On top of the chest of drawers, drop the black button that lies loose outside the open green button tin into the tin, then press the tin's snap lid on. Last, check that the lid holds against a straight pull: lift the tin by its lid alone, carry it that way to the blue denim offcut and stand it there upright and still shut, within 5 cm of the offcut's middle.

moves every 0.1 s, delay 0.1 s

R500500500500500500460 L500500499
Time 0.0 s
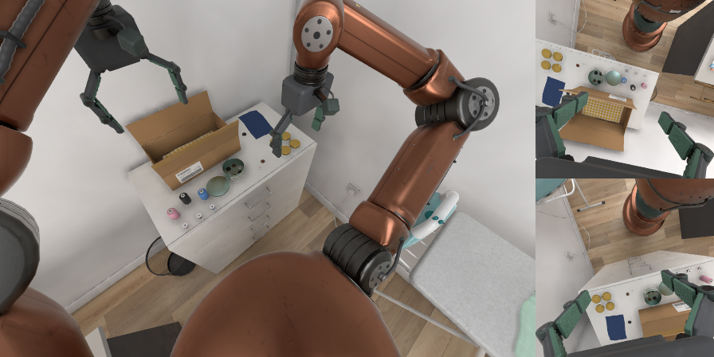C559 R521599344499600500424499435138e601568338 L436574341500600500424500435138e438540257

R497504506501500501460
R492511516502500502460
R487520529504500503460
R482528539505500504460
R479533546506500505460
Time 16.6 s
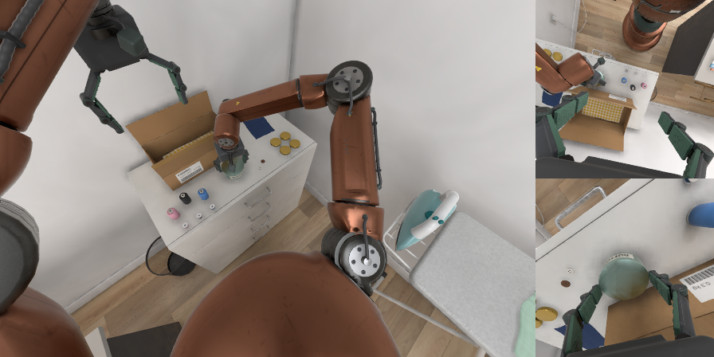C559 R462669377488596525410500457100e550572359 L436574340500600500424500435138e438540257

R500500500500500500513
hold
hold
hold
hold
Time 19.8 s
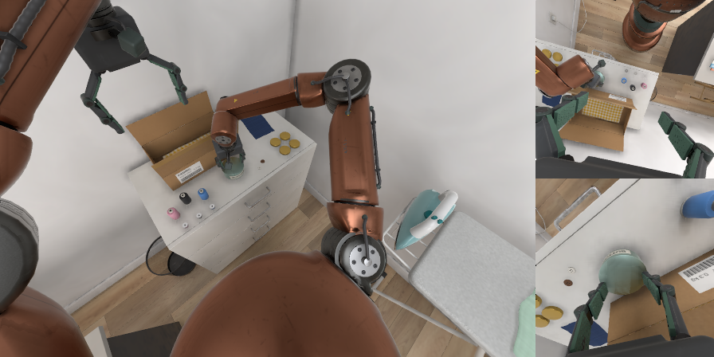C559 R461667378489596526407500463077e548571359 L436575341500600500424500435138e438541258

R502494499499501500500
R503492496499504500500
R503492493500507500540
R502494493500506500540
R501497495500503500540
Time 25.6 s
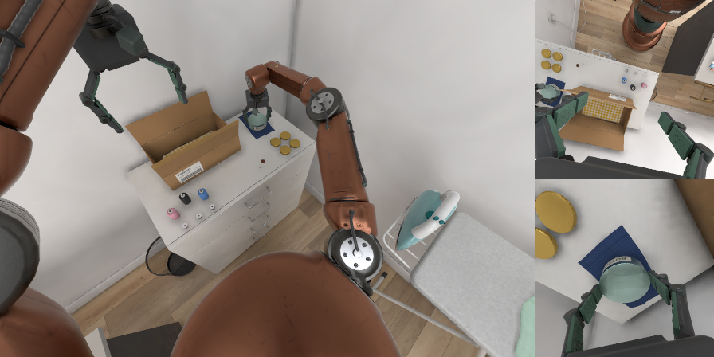C559 R487669451495596527402500482098e544592366 L436574340500600500424500435138e438540257

hold
hold
hold
R499501499500500500521
hold
hold
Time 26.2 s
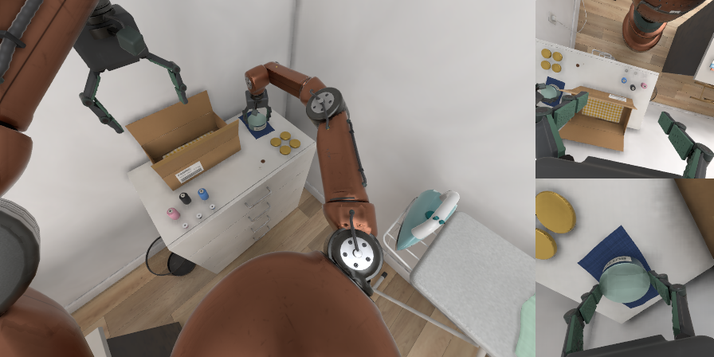C559 R487669451495596527402500482098e544592366 L436574340500600500424500435138e438540257

R500500500
hold
hold
R500493498
R501480495
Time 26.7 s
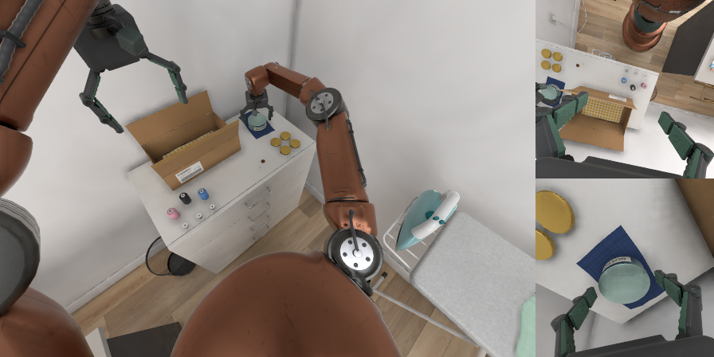C559 R487670451495596527402500482119e544592366 L436574340500600500424500435138e439540257

R502464492
R502452489
R502445488
R502443488e507471491
R502447489e505474491
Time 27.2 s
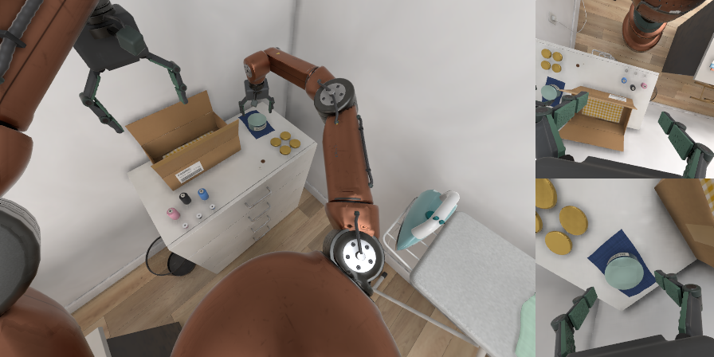C559 R488653447495596528402500482119e548585364 L436574340500600500424500435138e438540257

R502456490e503478492
R501470492
R501484496
hold
hold
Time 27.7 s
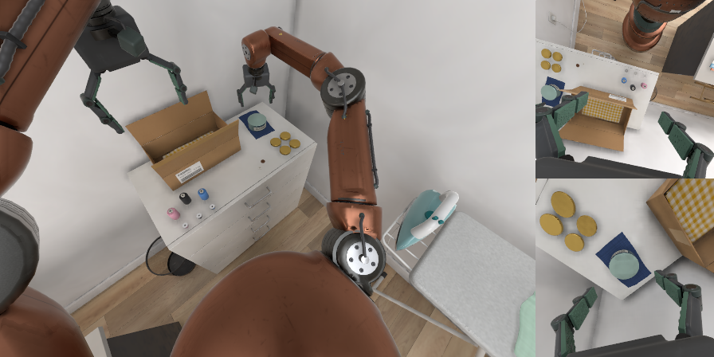C559 R488639444495596527402500482119e550577361 L436575341500600500424500435138e438540257

hold
hold
hold
hold
hold
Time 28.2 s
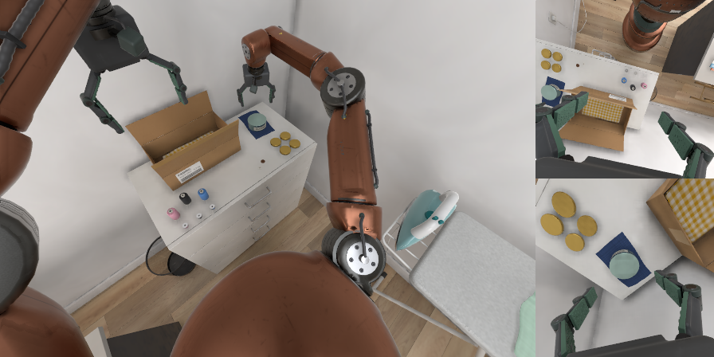C559 R488639444495596527402500482119e549577361 L436574341500600500424500435138e438540257

hold
hold
hold
hold
hold
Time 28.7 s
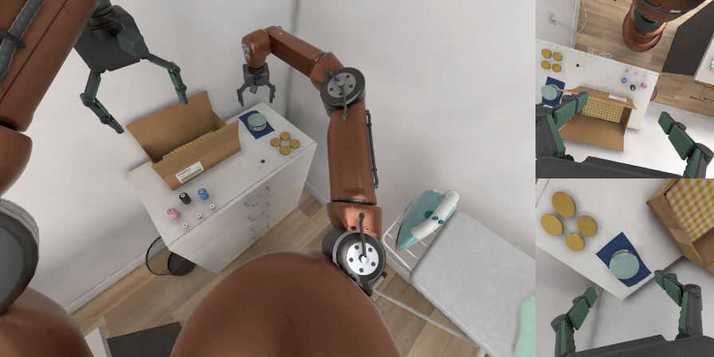C559 R488639444495596527402500482119e549577361 L436574341500600500424500435138e438540257

done
